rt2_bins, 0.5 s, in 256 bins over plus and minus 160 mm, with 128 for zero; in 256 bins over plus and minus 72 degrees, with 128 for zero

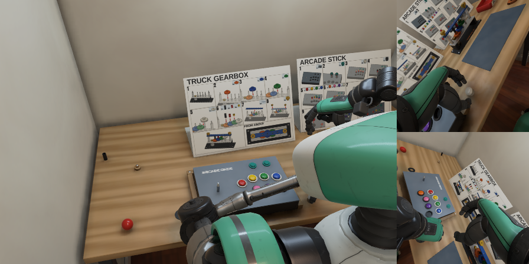R 420 -146 245, 0 0 -100, 80 61 0, 45, tips 15 17 124, 24 76 126, 6 77 125, -10 40 66, -21 39 60. L 370 -141 42, 0 0 -100, -86 51 0, 40, tips 15 -20 124, 24 -74 126, 6 -75 125, -10 -40 66, -22 -39 59. Base. Camera -159 308 789, 77 -13 -63, -18 -98 -2

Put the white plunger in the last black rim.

0 128 128 128 128 128 128 135 128 128 128 128 128 128 128 128 128 128 128 128 128 128 128 133 127 121 128 128 128 150 128 128 128 128 128 128 128 128 128 128 128 128 128 128 128 128 128 128
